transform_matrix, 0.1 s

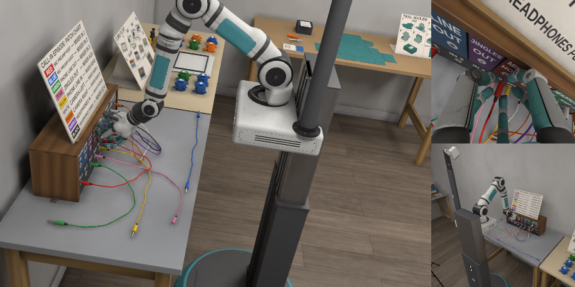R 635 15 149, 70 -6 -71, -30 -93 -22, 39, tips 0 -27 147, 26 -8 147, 16 22 147, -17 23 147, -26 -9 147. Camera 221 1493 1169, 0 -84 -55, -99 -8 13
matrix: 0.649 -0.297 0.700 0.635 -0.362 -0.930 -0.059 0.015 0.669 -0.215 -0.711 0.149; gripper: 0.039; thumb: 0.000 -0.027 0.147; index: 0.026 -0.008 0.147; middle: 0.016 0.022 0.147; ring: -0.017 0.023 0.147; little: -0.026 -0.009 0.147

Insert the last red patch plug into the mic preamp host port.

matrix: 0.648 -0.281 0.708 0.635 -0.356 -0.933 -0.044 0.016 0.674 -0.223 -0.704 0.152; index: 0.026 -0.009 0.147; middle: 0.015 0.021 0.147; ring: -0.017 0.023 0.146; little: -0.027 -0.009 0.147
